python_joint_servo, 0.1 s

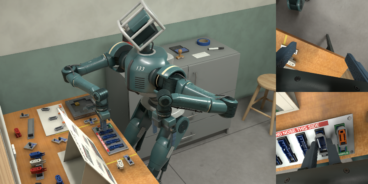R joints 81 17 -92 112 -99 90 108, 339 -1 852, 1 -1 -100, -21 -98 1, 21. L joints 103 102 -84 135 -79 105 -146, 255 390 977, 0 0 -100, 0 100 0, 110. Torso joints 338. Base. Camera 1107 1306 1942, -53 -68 -50, -78 62 -2
right.servo_j([1.422, 0.290, -1.603, 1.962, -1.735, 1.572, 1.892])
right.gripper.move(0.021)
left.servo_j([1.790, 1.782, -1.465, 2.357, -1.372, 1.828, -2.542])
left.gripper.move(0.110)
torso.move(0.338)
base.move(0.000, 0.000, 0.000)

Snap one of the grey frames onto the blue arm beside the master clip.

right.servo_j([1.408, 0.288, -1.617, 1.957, -1.754, 1.560, 1.891])
right.gripper.move(0.013)
